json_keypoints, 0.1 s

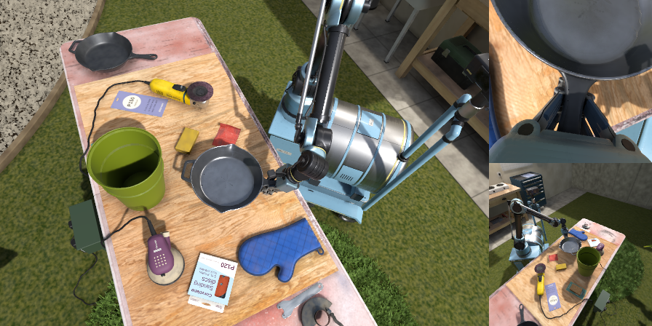R 273 606 61, 47 12 -87, 24 -97 0, 5. Camera 264 1097 1082, 10 -48 -87, -93 -35 8
{"arm": {"points": [216.0, 591.8, 165.7, 269.5, 618.6, 60.9, 275.7, 594.0, 60.8]}}

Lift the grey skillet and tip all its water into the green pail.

{"arm": {"points": [205.9, 588.8, 165.5, 269.8, 615.6, 67.0, 274.8, 595.8, 67.0]}}
